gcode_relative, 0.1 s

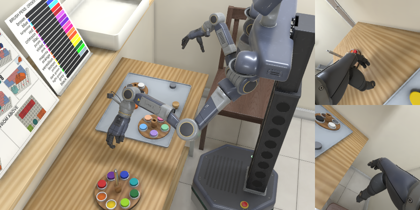R 402 -341 118, 0 0 -100, 100 0 0, 96, tips 15 -12 123, 21 106 124, 4 106 125, -13 107 122, -28 104 102. L 576 404 72, 0 0 -100, -25 -97 0, 52, tips 15 -13 125, 24 -81 126, 6 -80 126, -10 -41 64, -22 -39 58. Base. Camera 63 1384 1357, 22 -68 -70, -95 -31 0

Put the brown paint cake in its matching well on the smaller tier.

T2 G91 G1 X5.1 Y-22.1 Z0.2 A0.1 B0.1 C-4.2 S52.6
T2 M100 (little) 0.8 0.0 1.0
